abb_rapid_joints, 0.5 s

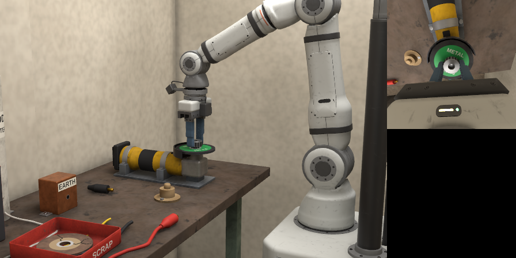R joints -1 1 120 0 59 5, 443 8 964, 0 0 -100, -8 -100 0, 38. Torso joints 374. Camera -270 1374 1313, 46 -87 -20, -89 -47 0
MoveAbsJ [-1.1,1.0,119.6,0.1,59.4,5.5], vmax, fine, tool0;
g_MoveTo 38.1;
Set_torso [373.8];

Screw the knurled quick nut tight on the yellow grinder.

MoveAbsJ [-1.2,0.9,120.0,0.0,59.0,74.3], vmax, fine, tool0;
g_MoveTo 0.4;
